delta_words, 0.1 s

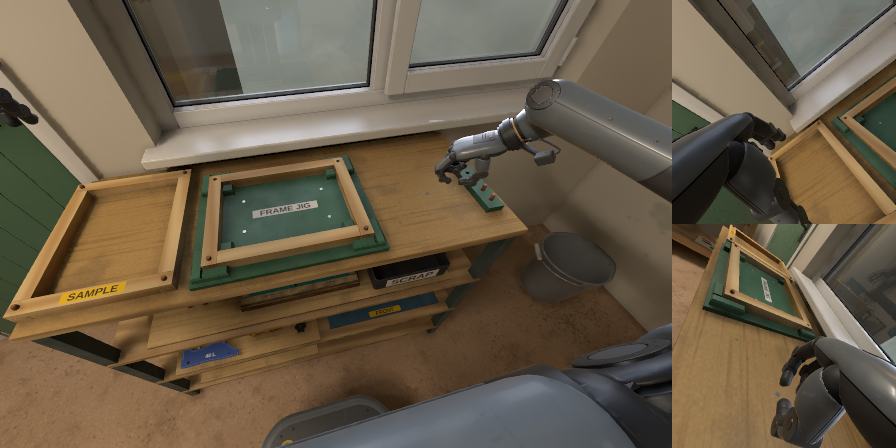R 280 420 481, -6 100 2, -94 -6 34, 6, tips 17 31 107, 25 62 109, 6 44 75, -13 40 67. L -428 184 292, 0 100 0, 24 0 -97, 96, tips 17 13 122, 29 -106 123, 6 -107 125, -18 -107 121. Base. Head -14 50. Camera 489, 0 77 64, 100 0 0

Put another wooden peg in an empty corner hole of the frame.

R right 49 down 1 away 17 tipaway 0 open 1t500499500i500500500m500500500r500500500 L right 0
